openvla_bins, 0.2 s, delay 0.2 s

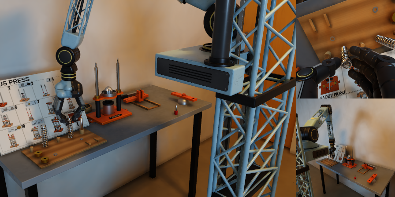R -345 85 1306, -7 95 32, -90 7 -42, 20, tips 0 -22 175, 30 17 178, 0 22 178, -30 17 177. Base. Camera 629, 1 -94 -34

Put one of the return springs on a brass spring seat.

128 118 124 128 128 128 8 128 129 128 128 128 127 128 126 127 128 128 127 128 128 128
